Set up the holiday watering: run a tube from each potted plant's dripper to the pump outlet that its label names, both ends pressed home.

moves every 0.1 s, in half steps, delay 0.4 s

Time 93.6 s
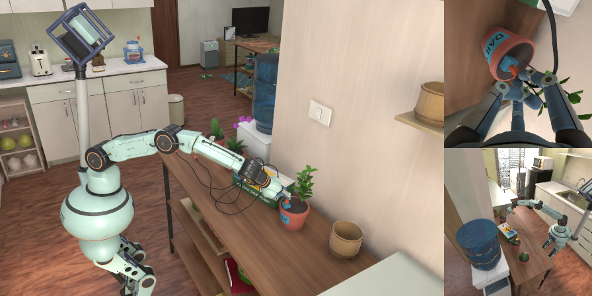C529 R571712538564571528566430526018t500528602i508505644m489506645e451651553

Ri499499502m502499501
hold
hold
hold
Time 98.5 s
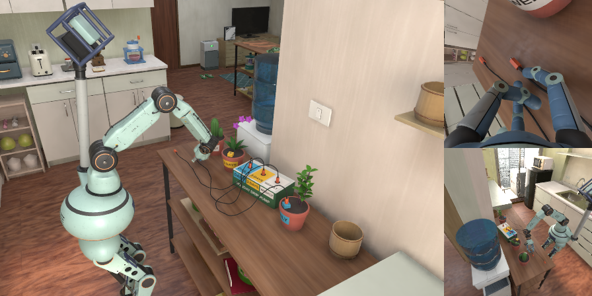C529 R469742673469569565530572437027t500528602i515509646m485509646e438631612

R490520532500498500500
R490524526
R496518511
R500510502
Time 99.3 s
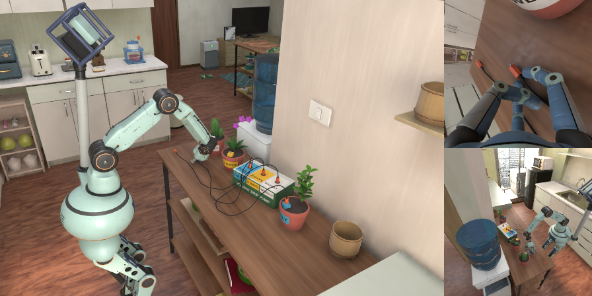C529 R467747678469569565530572438026t500528602i515508646m485508646e439634615

Ri502507503m500508502
Ri502509503m500510502
hold
Ri491495498m509496498
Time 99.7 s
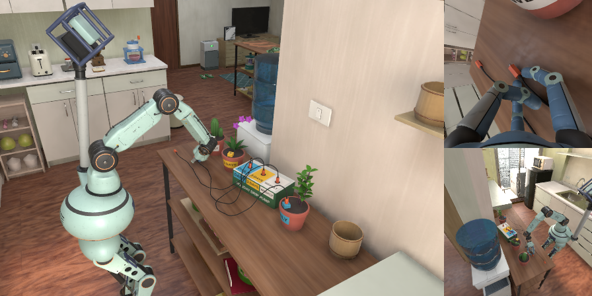C529 R468747678469569565530572438025t500528602i514507646m485507646e439634615

Ri485491491m515492491
Ri486492492m513492492
R500502500i490496494m509497495
Ri491500496m508501497
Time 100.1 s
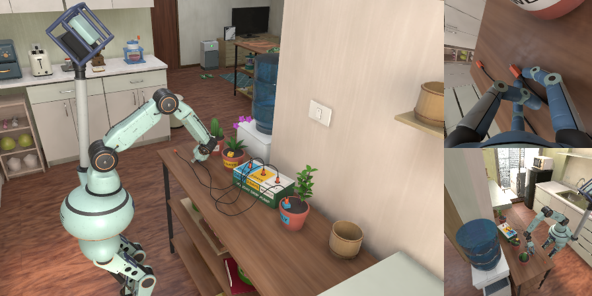C529 R467746678469569565530572438025t500528602i514508647m486508647e439634615

hold
Rt500500498i490499495
hold
hold
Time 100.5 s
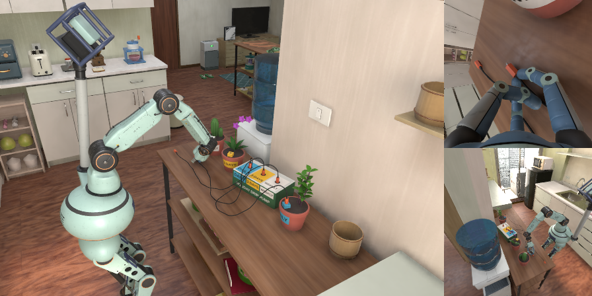C529 R467747678469569565530572438016t500528602i509502644m491502644e439635615

hold
hold
R502482498501500494500
R503464495503500485500
R507448493504498477500
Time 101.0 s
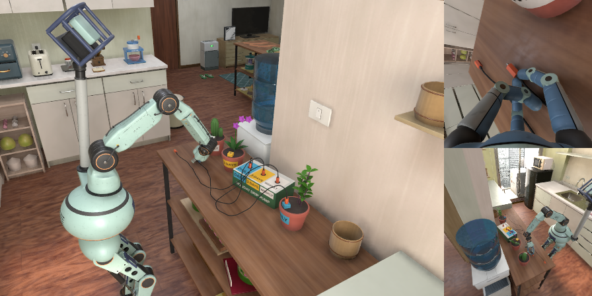C529 R467747678469569565530572438016t500528600i509503644m491503645e439634615

R512438490503498471500
R516430485502498465500
R515430483504496463500
R515432481502496463500
R517436479500496464500
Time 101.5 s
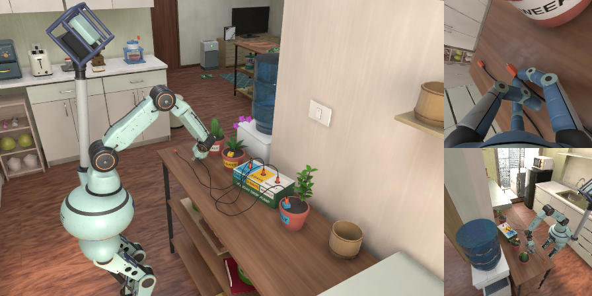C529 R468741678475571566538570439016t500528600i509503644m491503645e435628613

R518438476498496464500
R520442476494496465500
R520446474490496465500
R522450474488494466500
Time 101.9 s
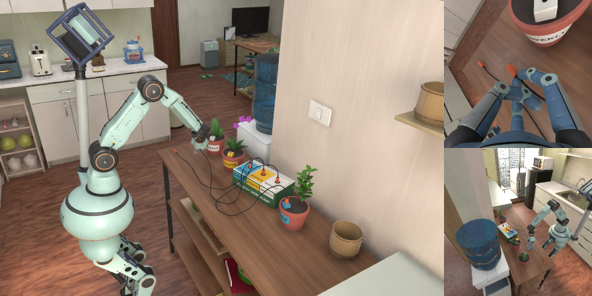C529 R472726674494574567556558441016t500528600i509503644m491503645e423615607

R524458473484492466500
R526466473480494469500
R528470475476494470500
R528476475475492472500
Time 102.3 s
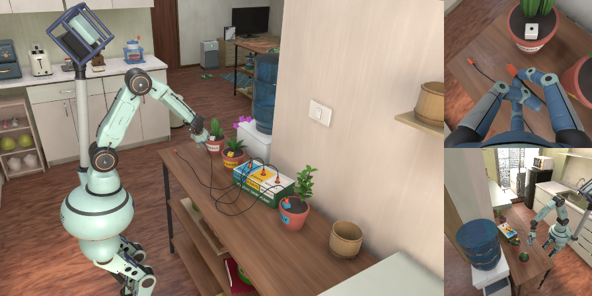C529 R477714669510575565570541442016t500528600i509503644m491503645e412606602

R528482477473492474500
R531486478471492477500
R533490480471492477500
R533494478472492479500
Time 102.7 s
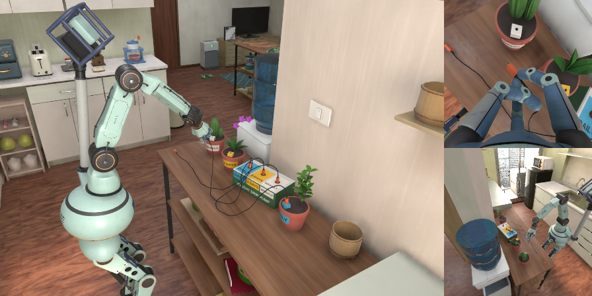C529 R483705662528579554581511442016t500528600i509503644m491503645e404602598

R533496480470492479500
R535498482470490479500
R536500483470490479500
R538502483470492479500
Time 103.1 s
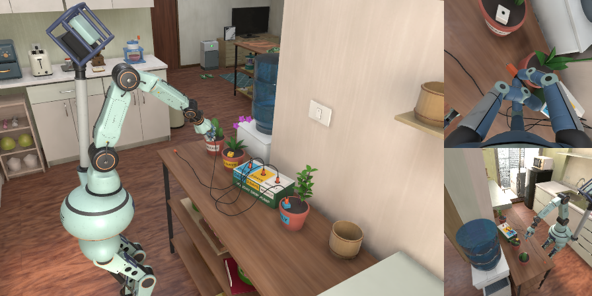C529 R490702657539583540584485448016t500528600i509503644m491503645e402601598

R538504485468492479500
R538506485468490479500
R540506485468490479500
R540510487470490479500
